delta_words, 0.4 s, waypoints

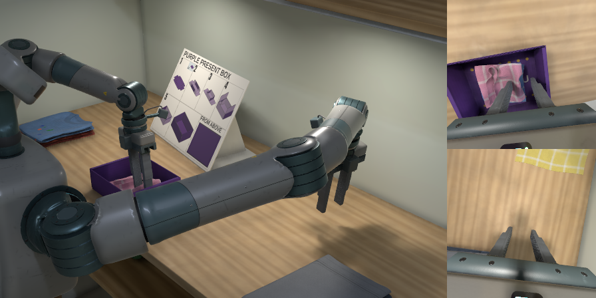R 239 867 1592, -12 98 17, 80 -1 60, 50. L -251 913 1801, 6 99 -9, 57 -11 -81, 50. Base. Camera 1754, -1 41 91, 100 3 0

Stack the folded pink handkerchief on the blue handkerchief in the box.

R right 0 tipaway 0 L left 32 up 25 away 7 tipaway 3 tipleft 2 close 40 B500500500
